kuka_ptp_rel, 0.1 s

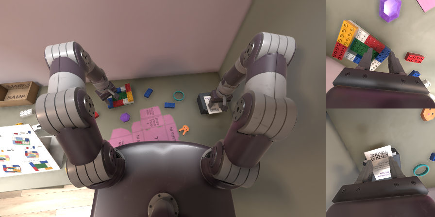R joints 16 31 38 93 0 18 -20, 405 -289 102, 0 0 -100, -6 100 0, 46. L joints 16 39 40 76 1 23 26, 455 299 75, 2 0 -100, -68 74 -1, 46. Torso joints 791. Base. Head 0 63. Camera 6 0 846, 45 0 -89, 0 -100 0

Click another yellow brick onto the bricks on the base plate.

L: PTP_REL {A1 2.22, A2 -2.01, A3 1.59, A4 2.55, A5 -0.32, A6 -2.24, A7 2.16}
